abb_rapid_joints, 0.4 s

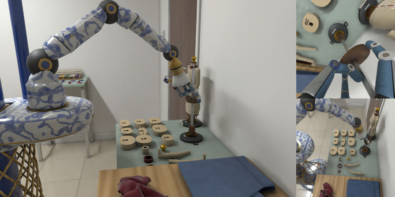R joints -24 49 -16 82 19 30 -10, 679 148 212, 36 6 -93, 92 17 36, 89, tips 0 27 98, 58 30 148, -58 30 148. Torso joints 590. Base. Camera 331 -967 533, 13 96 -26, 99 -14 -2
MoveAbsJ [-23.9,49.3,-15.5,82.0,19.5,29.8,-9.7], vmax, fine, tool0;
g_MoveTo 89.0;
Set_thumb [0.0,27.3,98.4];
Set_index [58.0,30.0,148.1];
Set_middle [-57.6,29.8,147.8];
Set_torso [590.4];
Set_base [0.0,0.0,0.0];

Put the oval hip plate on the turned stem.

MoveAbsJ [-21.8,56.7,-12.3,81.2,20.7,22.6,-11.0], vmax, fine, tool0;
g_MoveTo 74.3;
Set_thumb [0.0,27.7,98.9];
Set_index [53.1,29.3,148.8];
Set_middle [-52.9,29.3,148.5];
Set_base [0.0,-0.1,0.0];
